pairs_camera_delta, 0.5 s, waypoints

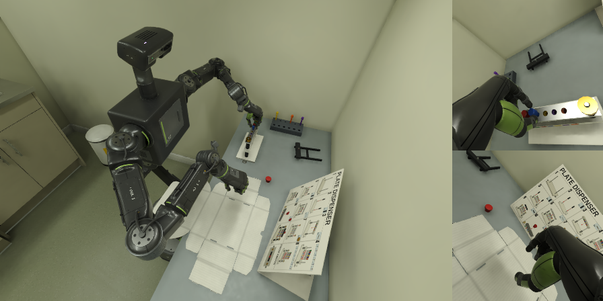R 41 155 859, -1 69 72, 100 0 2, 28, tips 15 17 124, 15 76 125, 6 43 74, -10 40 66, -21 39 59. L 155 -139 1158, 1 69 72, -100 1 1, 8, tips 15 -29 124, 16 -60 126, 6 -45 63, -10 -42 56, -22 -42 51. Base. Camera 897, 1 -70 -72

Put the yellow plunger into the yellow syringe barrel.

R: position x=+0 y=+0 z=+0 grip=-1 thumb thumb_x=+0 thumb_y=-1 thumb_z=+0 index index_x=+0 index_y=+1 index_z=+0 middle middle_x=+0 middle_y=+0 middle_z=+0 ring ring_x=+0 ring_y=+0 ring_z=+0 little little_x=+0 little_y=+0 little_z=-1 | L: position x=+31 y=-34 z=+6 rotation rx=+0.1 ry=-7.7 rz=-7.7 grip=+6 thumb thumb_x=+0 thumb_y=+3 thumb_z=+1 index index_x=-1 index_y=-8 index_z=+0 middle middle_x=+0 middle_y=+2 middle_z=+9 ring ring_x=+0 ring_y=+1 ring_z=+8 little little_x=+0 little_y=+1 little_z=+5 | base forward=+0 left=+0 turn_left=+0.0
